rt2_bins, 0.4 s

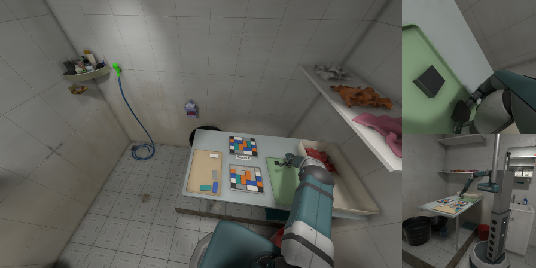R 789 -102 879, 10 -31 -94, 96 27 2, 17, tips 15 24 125, 15 70 126, 6 43 74. Base. Camera 8 213 1790, 58 34 -74, 50 -86 0

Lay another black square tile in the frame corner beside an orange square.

0 128 128 128 139 130 117 250 128 133 127 129 122 127 128 128 125 128 128 128
